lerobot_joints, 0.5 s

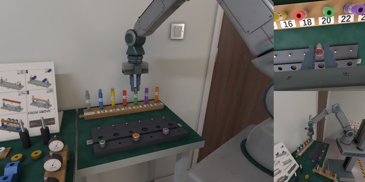R joints 2 35 10 95 -7 51 29, 596 54 136, -1 0 -100, -30 -95 0, 16. Torso joints 518. Base. Camera 12 471 392, 76 -55 -35, -59 -81 1
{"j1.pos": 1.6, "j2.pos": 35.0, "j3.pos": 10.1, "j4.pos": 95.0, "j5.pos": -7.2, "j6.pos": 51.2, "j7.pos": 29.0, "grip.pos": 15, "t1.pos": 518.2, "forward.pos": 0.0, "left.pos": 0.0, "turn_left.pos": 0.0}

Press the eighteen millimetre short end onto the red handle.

{"j1.pos": -0.6, "j2.pos": 44.3, "j3.pos": 9.5, "j4.pos": 76.1, "j5.pos": -7.5, "j6.pos": 60.5, "j7.pos": 28.7, "grip.pos": 0, "t1.pos": 518.2, "forward.pos": 0.0, "left.pos": 0.0, "turn_left.pos": 0.0}
